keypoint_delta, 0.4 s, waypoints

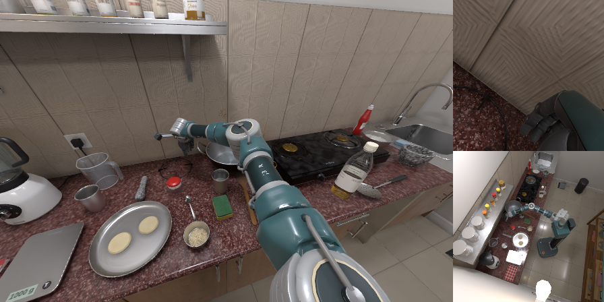R -223 485 671, 5 100 3, -27 -1 96, 22, tips 15 29 124, 21 66 125, 4 65 125, -13 66 122, -27 68 109. Base. Head -46 35. Camera 1432, 0 58 82, 100 0 0

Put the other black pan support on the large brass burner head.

R476590486543493523538492512t500500500i500499500m500499500r501500499l500500500 B500500500 E500500
